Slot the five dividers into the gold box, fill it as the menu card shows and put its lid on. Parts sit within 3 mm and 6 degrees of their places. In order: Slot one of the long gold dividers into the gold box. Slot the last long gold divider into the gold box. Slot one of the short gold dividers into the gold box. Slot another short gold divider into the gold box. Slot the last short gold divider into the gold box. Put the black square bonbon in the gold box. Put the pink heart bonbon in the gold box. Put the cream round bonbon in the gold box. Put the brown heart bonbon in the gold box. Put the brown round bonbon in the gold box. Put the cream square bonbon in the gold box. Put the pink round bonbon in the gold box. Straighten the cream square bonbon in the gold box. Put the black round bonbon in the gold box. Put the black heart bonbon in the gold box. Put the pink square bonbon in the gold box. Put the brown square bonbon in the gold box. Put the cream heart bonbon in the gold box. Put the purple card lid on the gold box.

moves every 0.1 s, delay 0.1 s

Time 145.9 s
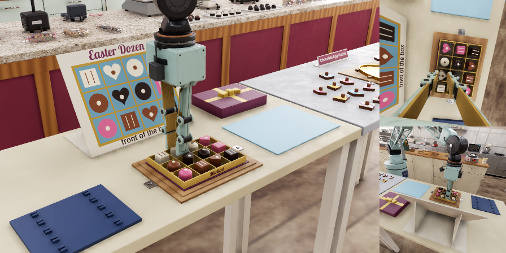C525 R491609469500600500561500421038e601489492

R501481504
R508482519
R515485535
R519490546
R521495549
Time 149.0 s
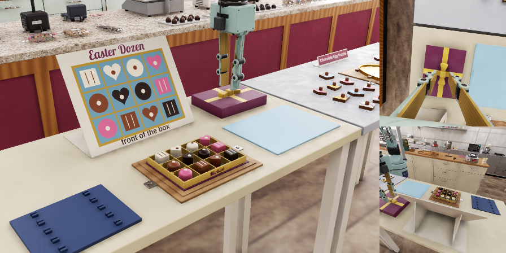C525 R532605563500600500560500420040e627453544

R500514500500501500500
R500510500
hold
hold
hold
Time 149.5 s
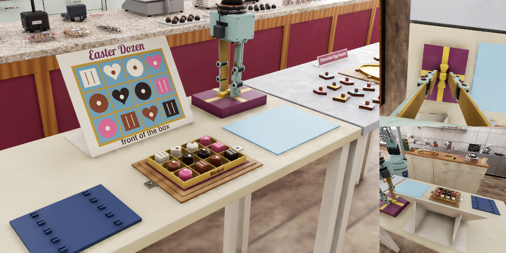C525 R532609563500600500559500420040e625455544

R500500500500500500479
hold
hold
hold
hold
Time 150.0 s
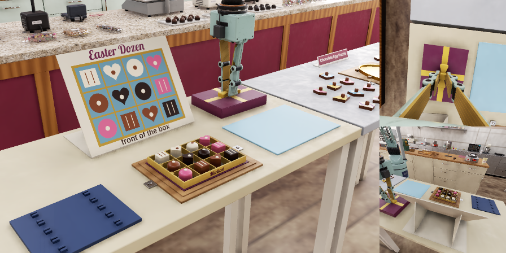C525 R532609563500600500559500420022e625455544

hold
R500497500500500500497
R500492500
R500483499
R500473497
R502468486
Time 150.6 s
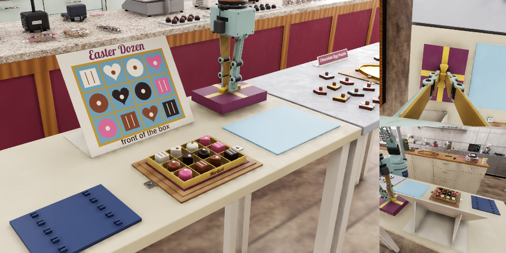C525 R532603562500600500559500420021e628452544

R504470468
R506479454
R507489448500499499500
R507495446
R505498445
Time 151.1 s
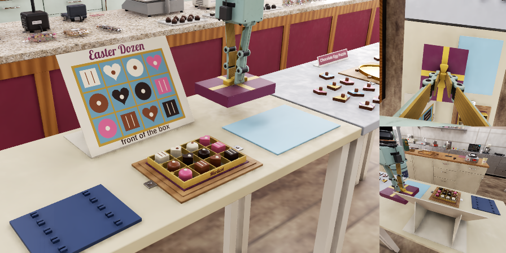C525 R534593539500600501560501420021e634445530

R504499445
R500500446
R495500446
R490500446499499500500
R484501448
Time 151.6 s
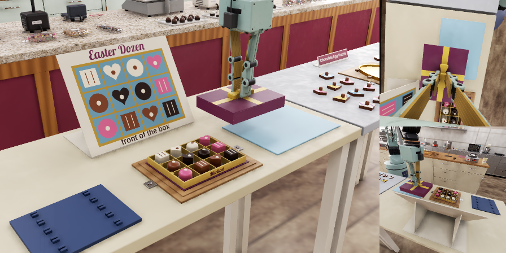C525 R533592509500600501560501420021e633445514

R479500450
R474501452
R470501454498499500500
R467501456
R466501457
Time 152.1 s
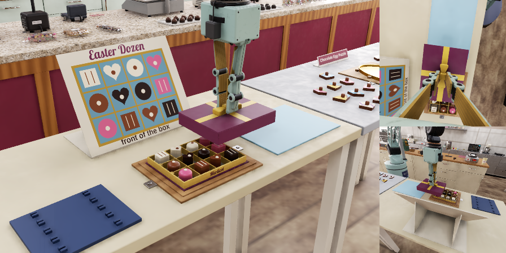C525 R519592483502600501561500421021e623457501

R466501459
R468503464
R474507471
R481513478
R488514487
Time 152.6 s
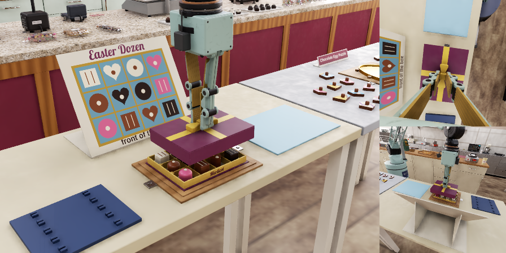C525 R504595465502600501561500421021e612474490

R494512495
R498507500
hold
hold
R500499500
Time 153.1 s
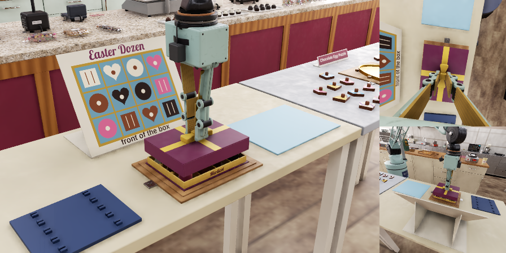C525 R503599464501600500561500421021e611475490

hold
R500503500
R500507500
R500511500
R500511500
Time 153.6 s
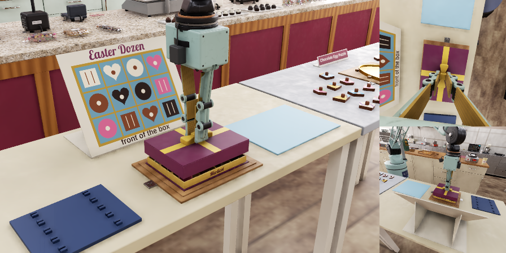C525 R503601464500600500561500421021e610476490

R500511500
R500511500
R500510500
R500508500
R500505500
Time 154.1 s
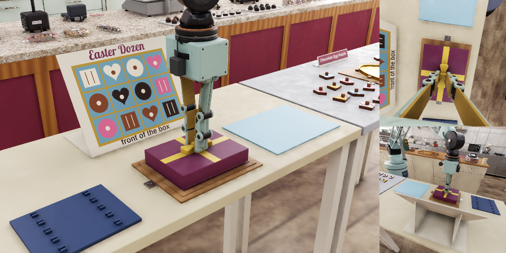C525 R503607464500600500561500421021e609478489

hold
hold
R500502500500500500518
hold
hold
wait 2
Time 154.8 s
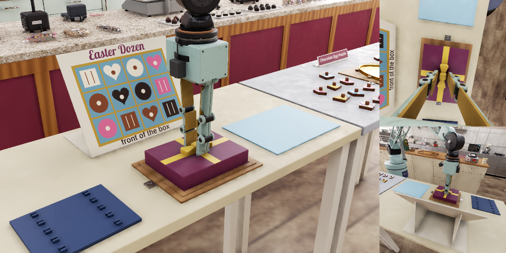C525 R503607464500600500561500421040e609478489

hold
R500498501
R500493501
R500483500
R500472499
R500463500
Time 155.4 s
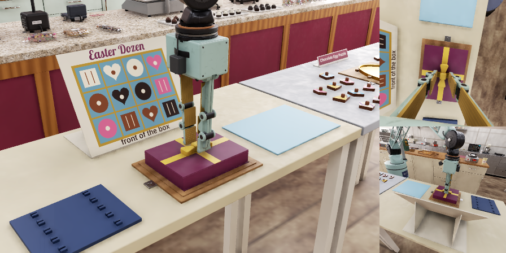C525 R503603464500600500561500421040e610476490

R500458500
R500462500
R500469500
R500478500
R500486500
